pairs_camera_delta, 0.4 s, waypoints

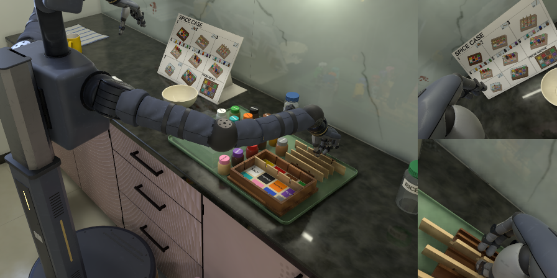R 387 45 1529, 0 82 57, 76 -37 53, 12, tips 15 34 124, 24 60 126, 6 60 126, -10 40 66, -21 39 60. L -301 -437 1732, 0 82 57, -64 44 -63, 96, tips 15 12 123, 21 -106 124, 4 -106 125, -13 -107 122, -28 -104 102. Base. Camera 960, 0 -82 -57

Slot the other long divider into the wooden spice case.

R: position x=+0 y=+8 z=+6 rotation rx=+0.2 ry=+0.1 rz=-0.1 grip=+1 thumb thumb_x=+0 thumb_y=+1 thumb_z=+0 index index_x=+0 index_y=+0 index_z=+0 middle middle_x=+0 middle_y=+0 middle_z=+0 ring ring_x=+0 ring_y=+0 ring_z=+0 little little_x=-1 little_y=+0 little_z=+0 | base forward=+0 left=+0 turn_left=+0.0
